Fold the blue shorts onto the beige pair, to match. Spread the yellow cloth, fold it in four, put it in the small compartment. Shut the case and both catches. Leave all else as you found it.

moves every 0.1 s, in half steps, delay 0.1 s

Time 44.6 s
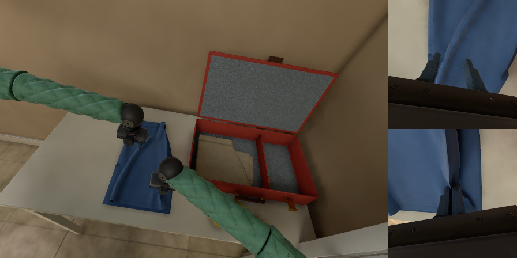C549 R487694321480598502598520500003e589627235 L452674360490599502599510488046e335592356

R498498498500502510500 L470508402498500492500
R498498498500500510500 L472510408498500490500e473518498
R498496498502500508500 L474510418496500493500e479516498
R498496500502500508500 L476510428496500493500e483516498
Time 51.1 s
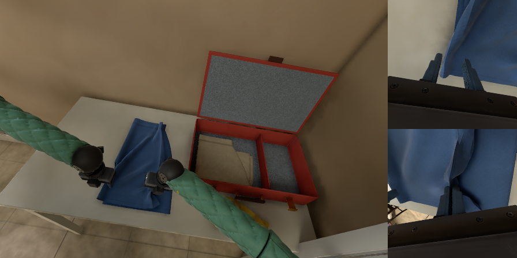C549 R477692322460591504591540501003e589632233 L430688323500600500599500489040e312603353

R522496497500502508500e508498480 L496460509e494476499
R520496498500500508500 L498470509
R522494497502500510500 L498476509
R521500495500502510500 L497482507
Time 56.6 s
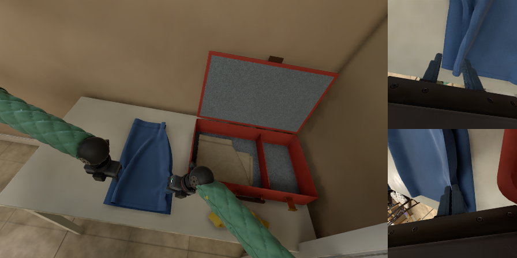C549 R493691320443582506582557499002e595631213 L438680324500600500599500489040e319598354

R492498500 L526532486
R490500500 L516536488
R490500500 L508536492
L503536493
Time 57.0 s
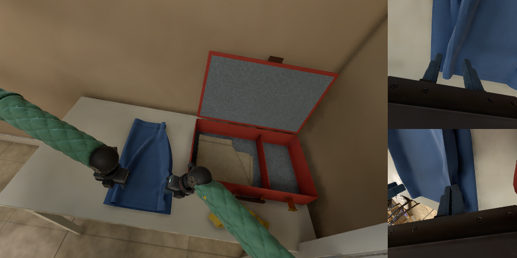C549 R492691320443582507582557499002e595630214 L444688322500600500599500489040e327602356

R494498499 L499534496
R494498499 L500528498
L500516498
hold
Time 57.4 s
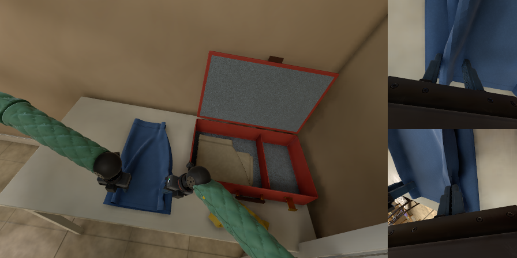C549 R491691320443582507582557499002e594631214 L445696321500600500599500489040e329608356

hold
L493496497500502498460
L489498498
Re498508509 L490498500e496498499
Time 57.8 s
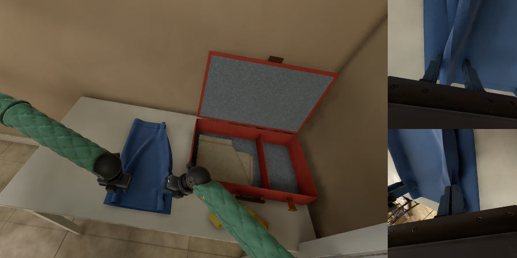C549 R491691320443582507582557499002e594631214 L444696321501600500599499488019e327608356

L492498500
hold
R498496498
hold
hold
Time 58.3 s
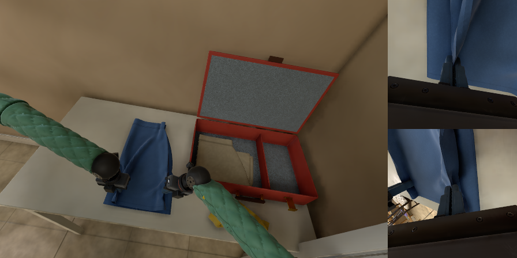C549 R491691320443582507582557499002e595631214 L443696321501600500599499488003e327607356

hold
R492494500 L494492499
R486492501 L488486501
R480492500 L484482500502498502500
R476494501 L480484500
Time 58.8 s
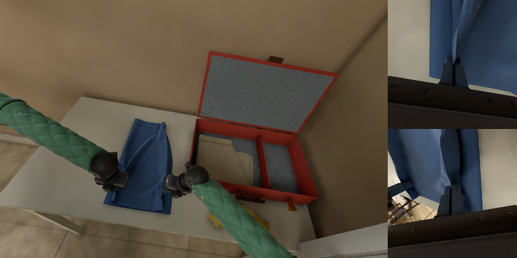C549 R489691320443582507582557499002e594631216 L442694321500600500599500488003e325605356

R474494502 L478488501
R474496502 L476492501
R474496502 L473496500
R471498500e495502524 L471500500
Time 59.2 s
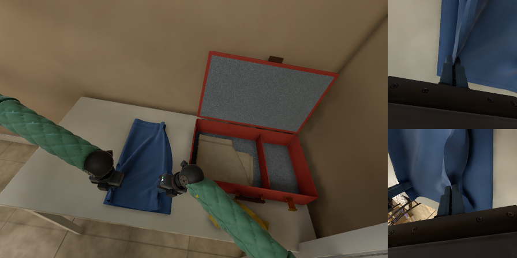C549 R484690321443582506582557499002e593633219 L437693322500600501599500489003e320605355

R473498500 L471504500
R476498501 L471508500
R478500501 L475510499
R482500500 L479508498
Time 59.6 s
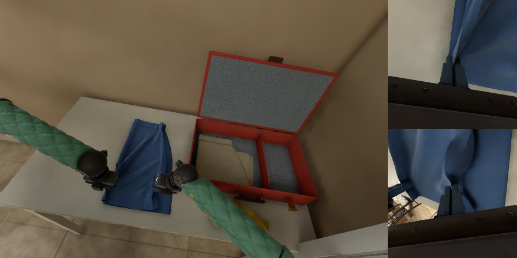C549 R479691321443582507582557499002e592633223 L432695322500600501599500489003e315606353

L487504499
hold
L498498498
R498498498
hold
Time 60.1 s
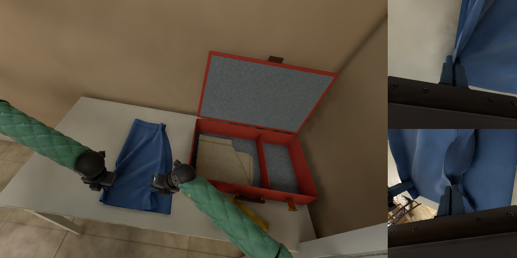C549 R478691321443582507582557499002e592633223 L430696322500600501599500489003e313606353

hold
L498496498500500500537
R498496498502498502500
L498492498498500500500e504496501
R498498498500500500500 L498490498e502494502
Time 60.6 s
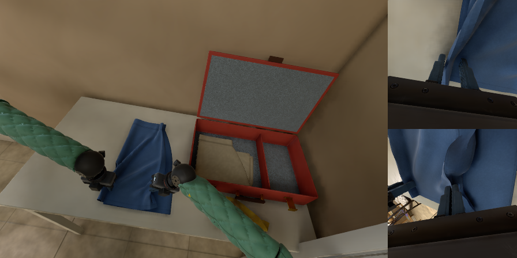C549 R478691321443582507582557500002e592633223 L430695322500600501599500489038e313606353

L498488498
R500498498 L497486497
R504496499 L499478496
R508496498 L499470496
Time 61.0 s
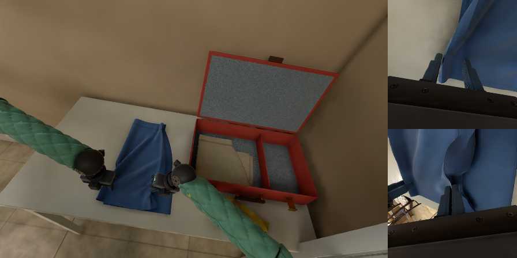C549 R478691321443582507582557500002e592633223 L430692322500600500599500489040e313604353

R510496498 L499466494
R513498495 L499466494
R516498497 L501472496
R518498496 L499480496
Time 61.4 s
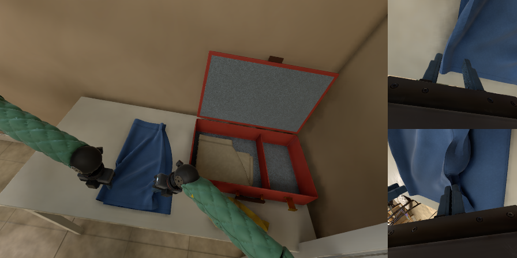C549 R481691321443582507582557500002e592633221 L430687321500600500599500489040e313601353

R518496498 L499486496
R520498498 L499488496
R522498497 L499490496
R523498495 L499492496
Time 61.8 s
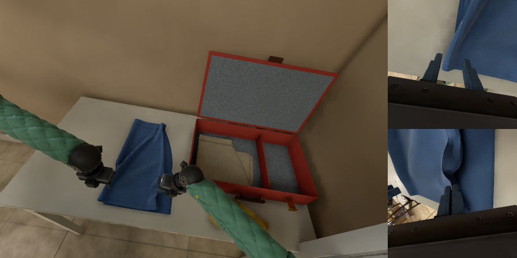C549 R485691321443582507582557499002e593632218 L431684320500600500599500489040e313600353

R523498495
R523498495 L500494498
R524498497
R522498497
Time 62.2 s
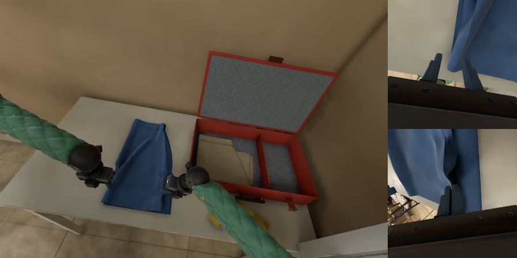C549 R491691320443582507582557500002e594631214 L431683320500600500599500489040e313599353

R512498497
hold
hold
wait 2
R502498500 L501492504500510500540e502496502
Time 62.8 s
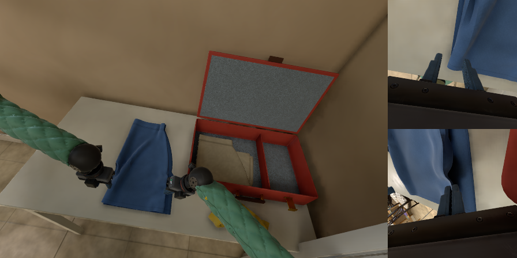C549 R493691320443582507582557500002e595631212 L431683320500600500599500489040e313599353

R504498499e499500506 L502488510500520498540e504490499
R506498499 L503484516500528498540
R504496499 L504482518500530500540
R504498499 L504486520500530500525
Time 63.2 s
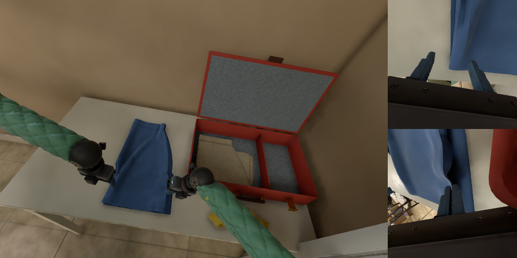C549 R494692320443582507582557500002e595630212 L432681323500600499596500471083e313597353

R504498501 L506486519500532500500
R506498501 L507486521500532500500
R506498499 L507486523502534500500
R504500499 L507488523502534500500
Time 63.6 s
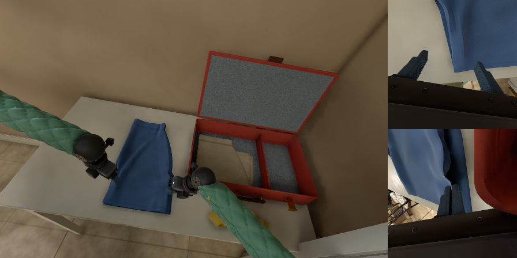C549 R496692320443582507582557500002e595630211 L434678328500600500586500450090e313595353

R504500499 L507488523500536500500e507494503
R504498499 L506492525500536500500e509494502
R504498499 L506494527500538500500
R502500500 L508496527500536500500
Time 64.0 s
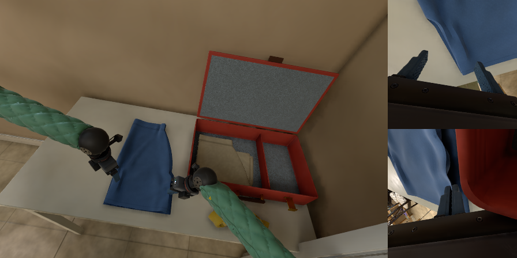C549 R497692320443582507582557500002e596630211 L436677333500600500570500429090e314594353

R504500499 L508496529500538498500
R504500501 L508498527502538498500
R504500501 L506498529502538500500
R504500501 L508498529500538500500e513500503
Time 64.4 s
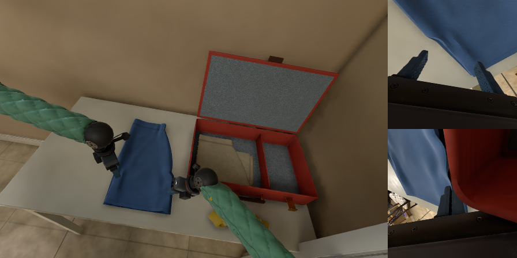C549 R498693320443582507582557500002e596630210 L438677339501600500551500414090e315594353

R504502501 L508500529500536500500
L509500531502536500500
R502500502 L508500529502536500500
R502500502 L506502527500534500500
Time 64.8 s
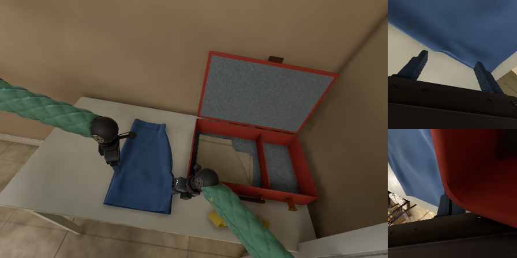C549 R499694320443582508582557500002e596631209 L440677346500600500523500403090e317594353

R502502502 L506504527500532500500
R502502502498500500500 L508502527500530500500
L508504527500530500500e515504505
R502500500 L508504525502528500500
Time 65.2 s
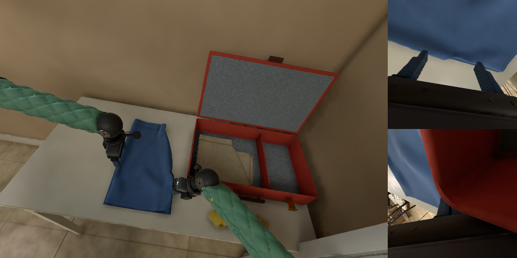C549 R500694320444582508583556500002e596630209 L442679352500600499500499400090e319595354

R500500500 L505504521502524500500
R500500500 L501502512500514500500
hold
hold
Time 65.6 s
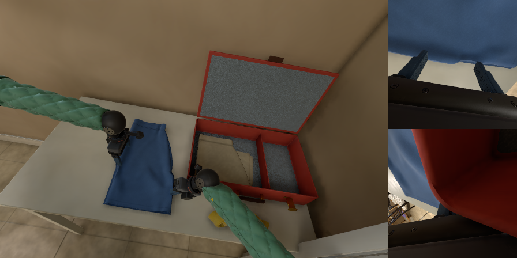C549 R500695320444582508583556500002e596630209 L443679355500600500489500401090e320596354

hold
R497498495497498503516
R498496490
R497494488
R497490488498500500500
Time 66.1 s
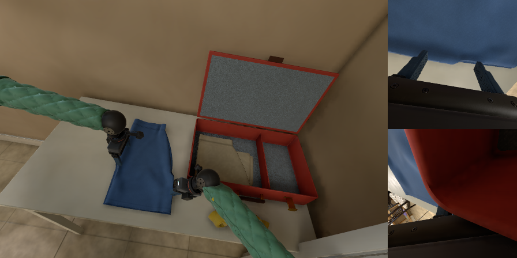C549 R500694319443582506582558499018e596630208 L443680355500600500489500401090e320596354

R499484488
R504478489500498498500
R502470489500496490500
R496464493502494483500
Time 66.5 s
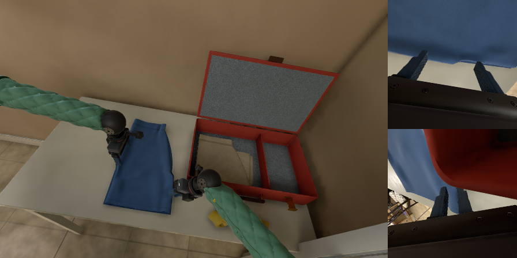C549 R501691317444582505582557500018e596629207 L443679355500600500489500401090e319596354

R495474497501496487500
R496488499501498494500
hold
hold
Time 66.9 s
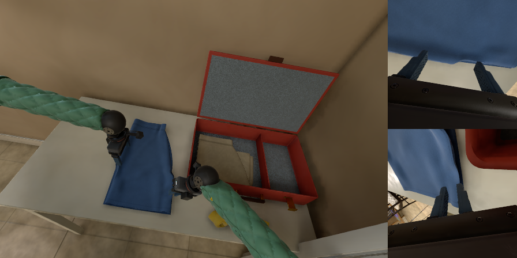C549 R500688317450586505586550502018e596627209 L443680355500600500489500401090e320596354

R494490499501494494540
R488484501504486489540
R484478503505482485540
R485478505505482485540
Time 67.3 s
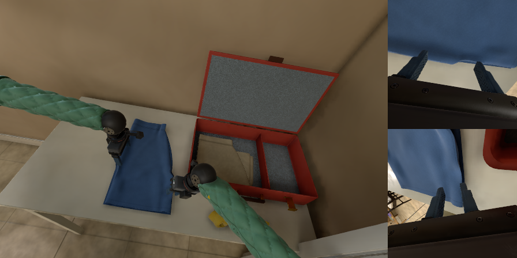C549 R499685317455589503589544510052e596626213 L443679355500600500489500401090e319596354

R487478505506482482538
R487478505506480482500e490488547
R485478507506478482500
R486478509506478480500
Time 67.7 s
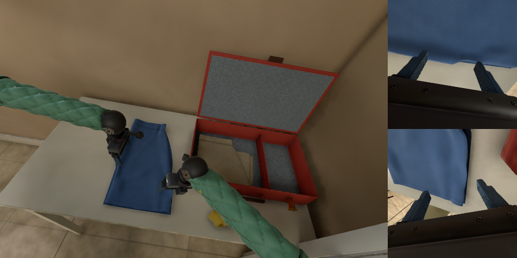C549 R497682319465594501591534523090e595624218 L443680355500600500489500401090e320596354

R484482510505476478500
R486484509505476478500
R486488511506476480500
R488490511506476480500
